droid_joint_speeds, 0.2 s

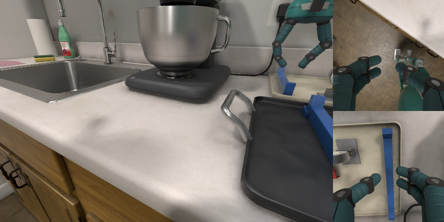R joints 96 54 -72 50 94 -93 -44, 621 -328 79, 0 0 -100, 48 88 0, 25, tips 0 -22 146, 12 21 147, -12 21 146. L joints 90 83 -44 121 -67 108 -25, 358 262 206, 1 1 -100, 0 -100 -1, 24, tips 0 21 145, 12 -20 147, -12 -20 147. Torso joints 468. Base. Head 0 26. Camera 199 0 139, 90 0 -43, 0 -100 0

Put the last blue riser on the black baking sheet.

[-0.17, -0.18, 0.01, -0.30, -0.08, 0.19, -0.18, 0.80, 0.000, 0.000, 0.000, 0.000, 0.000, 0.000, 0.000, 0.000, 0.000, 0.00, 0.00, 0.00, 0.01, 0.00, 0.00, 0.01, 0.81, 0.000, 0.000, 0.000, 0.000, 0.000, 0.000, 0.000, 0.000, 0.000, 0.000, 0.000, 0.000, 0.00, 0.00, 0.00]
